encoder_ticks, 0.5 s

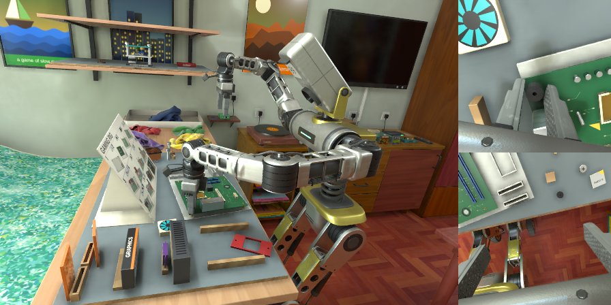R joints -13 128 35 104 -50 96 -148, 358 -309 308, 0 0 -100, 0 -100 0, 110. L joints 89 16 -94 71 -89 85 -145, 523 63 54, 0 0 -100, -34 -94 0, 24. Torso joints 397. Base. Camera 614 822 558, -24 -90 -36, -97 23 8
1902,3506,2442,3233,1484,3136,368,110,3062,2233,975,2857,1031,3018,398,24,397,0,0,2048

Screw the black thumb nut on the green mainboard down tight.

1902,3506,2442,3233,1484,3136,368,110,3059,2234,975,2857,1028,3017,459,26,397,0,0,2048
